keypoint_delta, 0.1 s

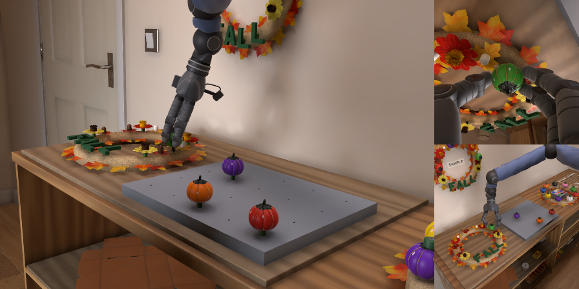R -107 278 1219, -32 95 2, -9 -1 -100, 42, tips 0 -33 177, 15 32 178, -15 30 178. Camera 372, 1 24 97, 100 -3 0

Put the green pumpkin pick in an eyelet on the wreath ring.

R500500500501500504500500495t500498500i500502500m500502500
